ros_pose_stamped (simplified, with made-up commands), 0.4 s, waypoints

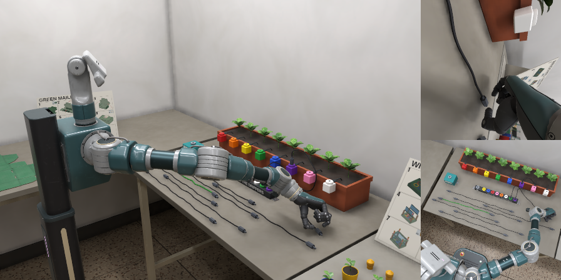R 645 -552 20, -21 -63 -75, 95 -33 0, 17, tips 17 25 107, 17 69 108, 6 44 74, -10 40 66, -21 39 60. Base. Camera -342 -1390 836, 51 78 -35, 83 -56 -4
pose: {position: {x: 0.6447, y: -0.5520, z: 0.0204}, orientation: {x: 0.761, y: 0.541, z: -0.289, w: 0.209}}
gripper: {position: 0.0168}
thumb: {thumb_x: 0.0172, thumb_y: 0.0246, thumb_z: 0.1066}
index: {index_x: 0.0171, index_y: 0.0693, index_z: 0.1075}
middle: {middle_x: 0.0058, middle_y: 0.0437, middle_z: 0.0738}
ring: {ring_x: -0.0102, ring_y: 0.0403, ring_z: 0.0657}
little: {little_x: -0.0211, little_y: 0.0387, little_z: 0.0596}
base: {forward: 0.0000, left: 0.0000, turn_left: 0.000}

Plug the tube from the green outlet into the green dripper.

pose: {position: {x: 0.6468, y: -0.5527, z: -0.0012}, orientation: {x: 0.764, y: 0.538, z: -0.290, w: 0.208}}
gripper: {position: 0.0171}
thumb: {thumb_x: 0.0179, thumb_y: 0.0253, thumb_z: 0.1057}
index: {index_x: 0.0171, index_y: 0.0687, index_z: 0.1075}
middle: {middle_x: 0.0058, middle_y: 0.0438, middle_z: 0.0740}
ring: {ring_x: -0.0103, ring_y: 0.0402, ring_z: 0.0658}
little: {little_x: -0.0208, little_y: 0.0388, little_z: 0.0596}
base: {forward: 0.0000, left: 0.0001, turn_left: 0.000}
